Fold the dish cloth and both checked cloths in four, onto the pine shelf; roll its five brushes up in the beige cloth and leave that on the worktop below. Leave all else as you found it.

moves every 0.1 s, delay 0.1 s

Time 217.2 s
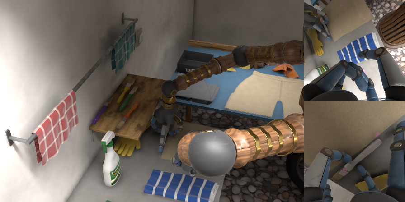C536 R515824621494600501402494521030t500475663i643500660m500525663r354500658e613735664 L538779520501588547600500498038t500530675i473500610m500473679r512500640e536652406

Ri502500498
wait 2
R502500500
R502501500
R501502500
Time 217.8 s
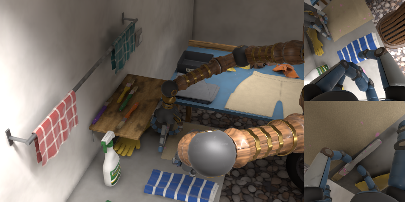C536 R516824621494600501402494521030t500475663i646500658m500525663r354500657e613735664 L538779520501588547600500498038t500530675i473500610m500473679r512500640e536652406

R501502500
R501502500
R501502500
hold
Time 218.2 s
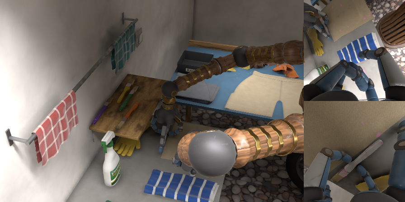C536 R516825621494600501402494521030t500475663i646500658m500525663r354500657e613736663 L538779520501588547600500498038t500530675i473500610m500473679r512500640e536652406

R501501500
R501502500
R502502500
R501499500
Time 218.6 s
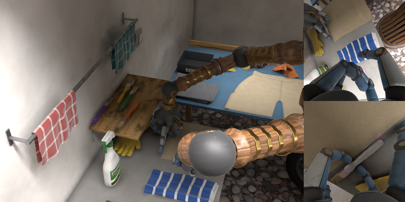C536 R516826621494600501402494521029t500476662i646500658m500525663r354500657e613736663 L538779520501588547600500498038t500530675i473500610m500473679r512500640e536652406

Rt500498502
hold
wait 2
Rt500498502
R501500500500500500500t500501501m500497500
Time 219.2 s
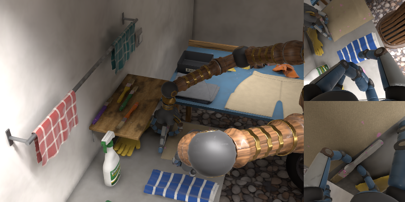C536 R516826621494600501402494521030t500476662i646500658m500525663r354500657e613736663 L538779520501588547600500498038t500530675i473500610m500473679r512500640e536652406

Rt500504501m500495500
Rm500495500
Rt500505500m500494499
Rt500505500m500494499
Rm500495500
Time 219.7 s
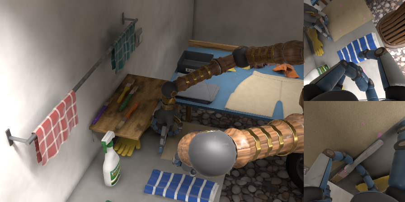C536 R516826621495600501402494521021t500480663i646500658m500521663r354500657e613736663 L538779520501588547600500498038t500530675i473500610m500473679r512500640e536652406

Rt500500501m500499499
Rt500502499i497500502m500495497r503500503
Rt500504497i493500506m500492495r507500506
Ri492500506
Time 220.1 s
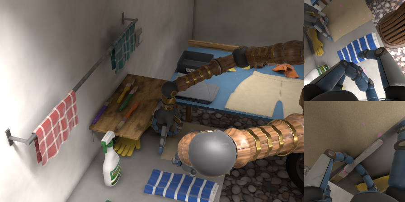C536 R516826621494600501402494521016t500483663i645500658m500518663r354500658e613736663 L538779520501588547600500498038t500530675i473500610m500473679r512500640e536652406

Ri492500506r508500506
Ri492500506r508500506
Ri492500505r508500506
Ri492500505r508500505
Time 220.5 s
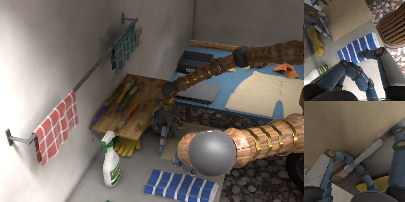C536 R516826621495600501402494521014t500483662i636500665m500517663r363500665e613736663 L538779520501588547600500498038t500530675i473500610m500473679r512500640e536652406

Ri492500505r508500505
Ri492500505r508500505
hold
Ri492500505r508500505
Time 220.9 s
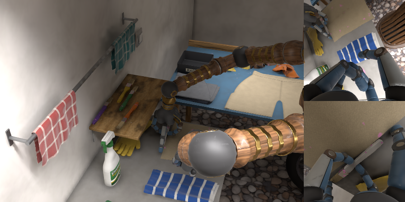C536 R516826621494600501402494521014t500483663i633500667m500517663r366500666e613736663 L538779520501588547600500498038t500530675i473500610m500473679r512500640e536652406

hold
hold
R502500500
R502498500i492500505r508500505
R502497500
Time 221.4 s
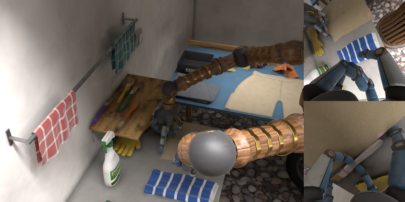C536 R516825621494600501402494521014t500483663i631500669m500517663r368500668e613736663 L538779520501588547600500498038t500530675i473500610m500473679r512500640e536652406

R502496500500500501500i492500505r508500505
R503495499i491500505r508500505
R504495499500500501500i491500504r509500505
R505495499501500501500i492500504r509500504
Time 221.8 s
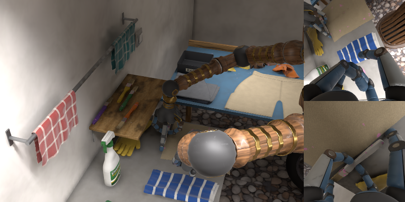C536 R516824621493600501403493521014t500483663i622500674m501517663r375500673e614736664 L538779520501588547600500498038t500530675i473500610m500473679r512500640e536652406

R505495498501500502500
R505495498t500503498i500500501m499495497r506500503
R506496499500500501500i504500498r502500501
R505497499500500501500i506500497r501500501
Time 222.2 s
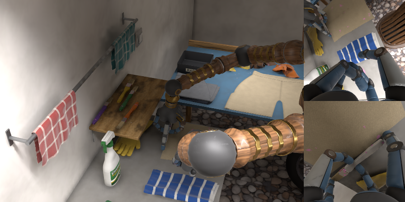C536 R518822620491600502403491521014t500483663i617500677m501517663r377500673e616736665 L538779520501588547600500498038t500530675i473500610m500473679r512500640e536652406

R505498498i506500497r500500501
hold
Ri503500498r501500500
Rr500500499
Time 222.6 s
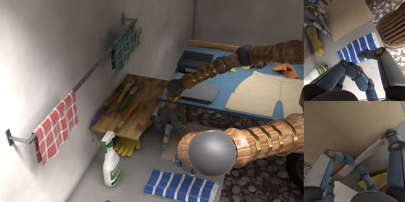C536 R519821620490600502403490521015t500483663i624500673m500517663r375500673e618736666 L538779520501588547600500498038t500530675i473500610m500473679r512500640e536652406

hold
R502498500
R505497498r501500501
R509496497500501500500i499500501
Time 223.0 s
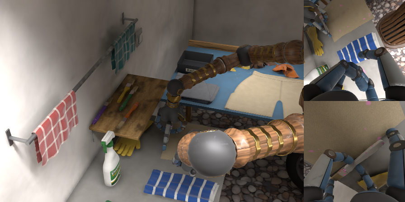C536 R520821620490600502403490521015t500483663i624500672m500517663r375500672e618736666 L538779520501588547600500498038t500530675i473500610m500473679r512500640e536652406

R512495496r502500501
R513494495500501500500t500504498i498500501r502500501
R514494493500501500500i498500501r503500501e505499503
R515495493500501500500i498500501r503500502e505499503
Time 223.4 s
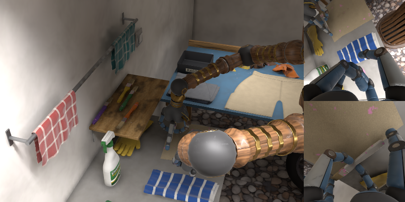C536 R524819618490600502403490523015t500483663i623500673m500517663r376500673e621737667 L538779520501588547600500498038t500530675i473500610m500473679r512500640e536652406

R517497493500501500500i498500501m499494496e507502502
R519498491500501499500r503500502e507503501
R520499490500502499500e507504501
R521499489t500503498m499495497e507504501
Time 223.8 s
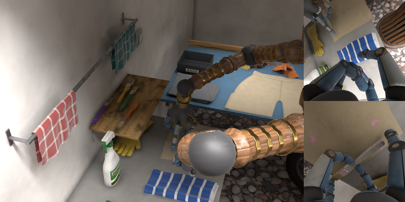C536 R532818614491600502404490525014t500483663i621500674m500517663r376500673e625737669 L538779520501588547600500498038t500530675i473500610m500473679r512500640e536652406

R522499488500501499500i502500499r501500500e507505500
R522499488499502499500i503500499r500500499e507505500
R523500487499502498500r499500500
R524500486
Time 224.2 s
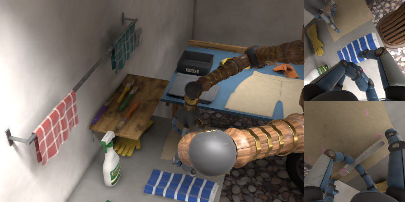C536 R541818609491600502404491527015t500483663i623500673m500517663r376500672e630739670 L538779520501588547600500498038t500530675i473500610m500473679r512500640e536652406

R523499486500501499500
R523499487500502499500
R523499487
R522499488499501499500e505501500
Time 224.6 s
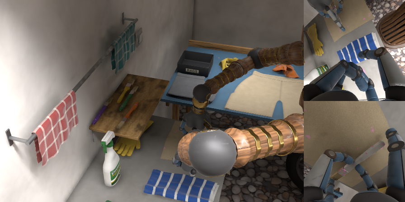C536 R551818603493600502405493530015t500483663i624500673m500517663r375500673e634742669 L538779520501588547600500498038t500530675i473500610m500473679r512500640e536652406

R521500489499501498500e504502499
R519500490500502498500t500504497i499500500m500494496e504505498
R519500491i498500501r501500500e505505498
R517499492500501499500i497500501r502500501e505503499
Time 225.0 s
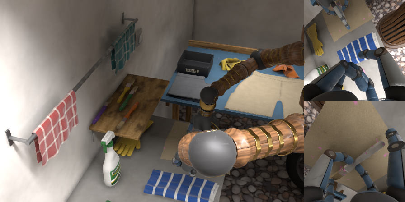C536 R559818598495600502405494531014t500483663i624500673m500517663r375500673e638744669 L538779520501588547600500498038t500530675i473500610m500473679r512500640e536652406

R516502493i497500501r502500501e505503499
R515505494i497500501r504500502e505504499
R513507495i498500501e505505499
R511509495i498500501r504500502e504504499
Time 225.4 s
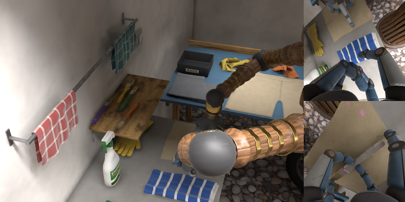C536 R567820595495600502406495532014t500483663i620500675m500517663r376500673e641745669 L538779520501588547600500498038t500530675i473500610m500473679r512500640e535652406

R509509496m500495497r504500502
R508508497t500503498i502500499r502500501
R505504498i504500498r501500500
Ri504499498r500500499
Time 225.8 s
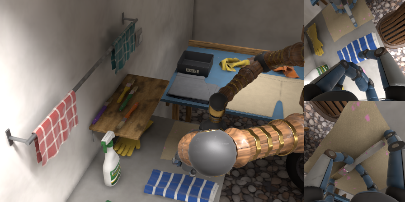C536 R570823593495600502405495532014t500483663i619501675m500517663r377500674e643747669 L538779520501588547600500498038t500530675i473500610m500473679r512500640e536652406

hold
R501500500i502500499r499500500
Ri502500499
Ri502500499r499500500
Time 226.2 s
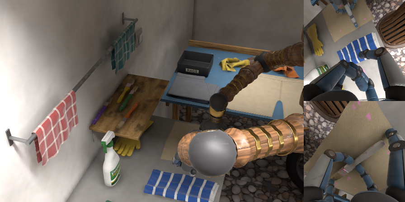C536 R570824593495600502405495532015t500483663i623500673m500517663r376500672e644747668 L538779520501588547600500498038t500530675i473500610m500473679r512500640e536652406

Rt500500499i507500496m500498498r495500497
Rt500495499i514500491m500504499r486500490
Rt500492500i516500489m500508500r482500488
Rt500492500i514500489m500509500r483500488
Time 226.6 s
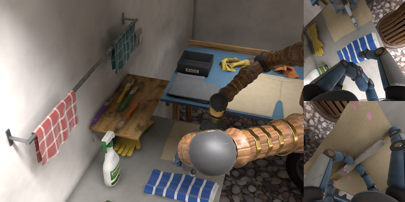C536 R570824593496600502405495532019t500480662i633500668m500518662r367500668e644747668 L538779520501588547600500498038t500530675i473500610m500473679r512500640e536652406

Rt500495501i510500492
Rt500499500i507500495m500503500
Ri503500498
Ri501500499
Rr498500498
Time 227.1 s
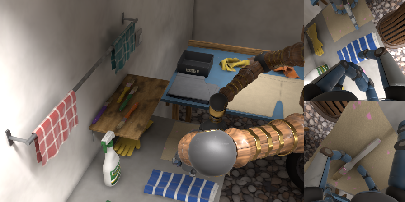C536 R570824593496600502405495532032t500474663i645500658m500526663r356500659e644747668 L538779520501588547600500498038t500530675i473500610m500473679r512500640e536652406

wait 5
Rr497500497
hold
hold
R500493501
R500487501
R500486500499500499500
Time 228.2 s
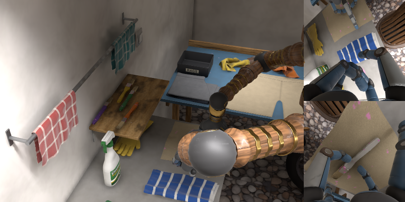C536 R570822593495600502405495532032t500474663i646500657m500526663r356500660e643747669 L538779520501588547600500498038t500530675i473500610m500473679r512500640e536652406

R499486500
R499485501
R500486500
R500492500
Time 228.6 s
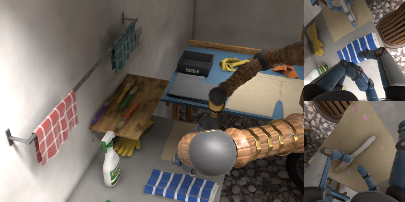C536 R569815593496600501405496532032t500474663i646500657m500526663r356500660e642745670 L538779520501588547600500498038t500530675i473500610m500473679r512500640e536652406

hold
R501499500
hold
R501498500
R500491500
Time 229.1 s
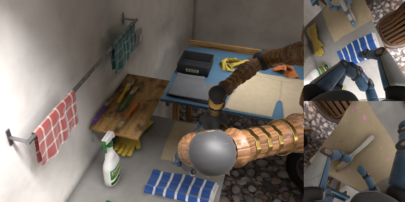C536 R569814593496600501405496532032t500474663i646500657m500526663r356500660e642745670 L538779520501588547600500498038t500530675i473500610m500473679r512500640e536652406

R499482499
R498477499
R496474500e487490503
R495472499500500499500
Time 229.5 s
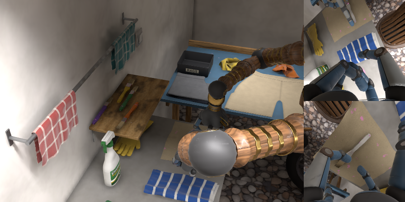C536 R568807593496600501405496532032t500474663i646500657m500526663r356500660e640743670 L538779520501588547600500498038t500530675i473500610m500473679r512500640e536652406

R493471499e482487502
R491469499e477472508
R489468500e475467509
R487468499e477475504
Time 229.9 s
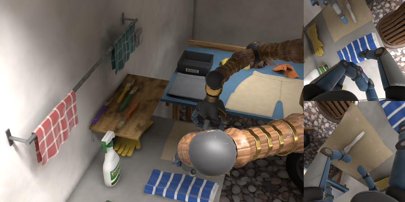C536 R564793593497600501405497532032t500475663i646500657m500526663r356500660e632735673 L538779520501588547600500498038t500530675i473500610m500473679r512500640e535652406

R485469499e476471504
R483470499e474462505
R481470499e476468502
R476469499
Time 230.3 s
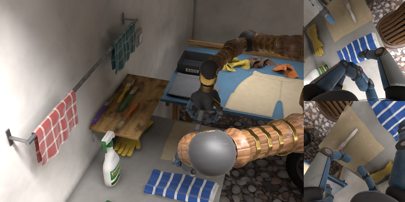C536 R557779593497600501405497532032t500475663i646500657m500526663r356500660e621720675 L538779520501588547600500498038t500530675i473500610m500473679r512500640e536652406

R471469499
R466470499
R462472499e471479489
R458475499
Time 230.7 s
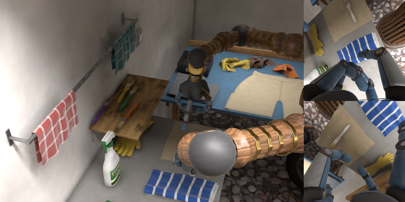C536 R542765593498600501405497532032t500475663i646500657m500526663r356500660e610711673 L538779520501588547600500498038t500530675i473500610m500473679r512500640e536652406

R457479499
R458485499
R458491500e475489483
R458497501500501501500e476491482
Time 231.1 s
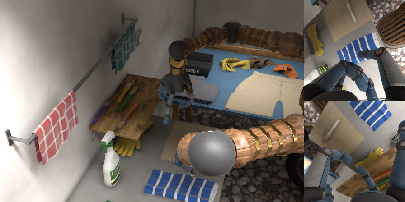C536 R523757592498600501405498532032t500475663i646500657m500526663r356500660e598704666 L537779520501588547600500498038t500530675i473500610m500473679r512500640e536652406

R459500501500502502500e477494481
R459502501500502502500e478497480
R459504502501502502500e477496478
R461505503501502501500e479498478
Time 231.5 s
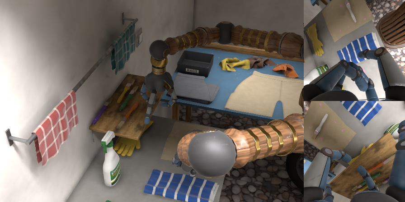C536 R506757592498600500406498534032t500475663i646500657m500526663r356500660e587701658 L537779520501588547600500498038t500530675i473500610m500473679r512500640e536652406

R463505503500502501500e480498478
R466506503500502502500e482498479
R470506504501502502500e484498480
R474508505
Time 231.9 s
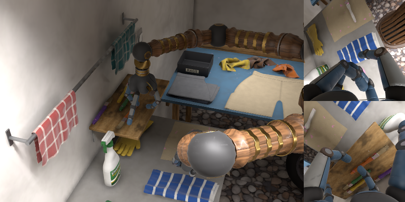C536 R487760594498600500407498538032t500475663i646500657m500526663r356500660e578699649 L537779520501588547600500498038t500530675i473500610m500473679r512500640e536652406

R476511505
R479513505
R482515505
R485515505
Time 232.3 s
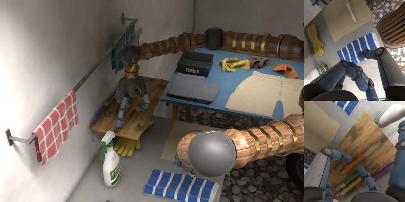C536 R477764595498600501408498538032t500475663i646500657m500526663r356500660e572699641 L537779520501588547600500498038t500530675i473500610m500473679r512500640e536652405

R489513504
R495508503
hold
hold
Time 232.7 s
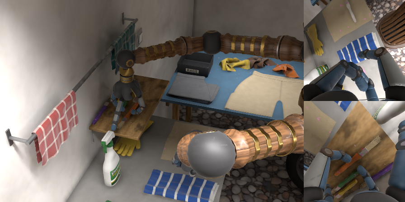C536 R471770596498600501408498538032t500475663i646500657m500526663r356500660e570701636 L537779520501588547600500498038t500530675i473500610m500473679r512500640e536652405

hold
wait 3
R502499501
hold
hold
